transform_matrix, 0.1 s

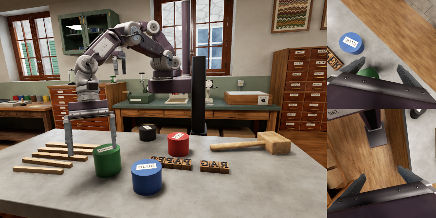R 406 18 345, 0 0 -100, 0 100 0, 110. L 157 740 121, -21 34 -92, 84 54 0, 110. Camera -156 1148 339, 22 -95 -21, -98 -21 -3
right matrix: -1.000 0.000 -0.001 0.406 0.000 1.000 -0.003 0.018 0.001 -0.003 -1.000 0.345; gripper: 0.110
left matrix: -0.492 0.845 -0.211 0.157 0.774 0.535 0.338 0.740 0.399 0.003 -0.917 0.121; gripper: 0.110

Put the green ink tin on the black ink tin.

right matrix: -1.000 0.000 0.000 0.406 0.000 1.000 -0.001 0.018 0.000 -0.001 -1.000 0.345
left matrix: -0.595 0.762 -0.257 0.153 0.698 0.648 0.305 0.713 0.399 0.002 -0.917 0.120
